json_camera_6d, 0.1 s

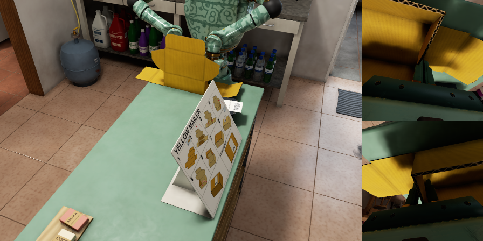R -64 -245 1707, -15 95 27, 95 22 -24, 20. L 137 -196 1625, -12 89 43, 92 27 -29, 2. Base. Camera 950, 1 -76 -65
{"right": {"position": [-0.064, -0.245, 1.707], "rotation": [0.290, -0.220, 0.931, 0.945, 0.217, -0.244], "gripper": 0.020}, "left": {"position": [0.137, -0.196, 1.625], "rotation": [0.375, -0.363, 0.853, 0.919, 0.266, -0.291], "gripper": 0.002}, "base": [0.000, 0.000, 0.000]}

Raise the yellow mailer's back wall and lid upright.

{"right": {"position": [-0.068, -0.232, 1.702], "rotation": [0.290, -0.217, 0.932, 0.945, 0.218, -0.243], "gripper": 0.020}, "left": {"position": [0.138, -0.191, 1.630], "rotation": [0.380, -0.373, 0.847, 0.917, 0.271, -0.292], "gripper": 0.000}, "base": [0.000, 0.000, 0.000]}
